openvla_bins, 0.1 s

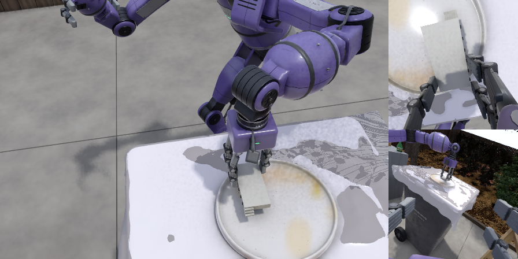R -290 -350 1129, 56 69 -46, -81 34 -47, 128. L 124 90 884, 5 67 74, -99 13 -6, 61. Camera 1803, -5 -67 -74

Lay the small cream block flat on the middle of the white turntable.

128 128 128 128 128 128 255 140 135 128 128 128 128 112
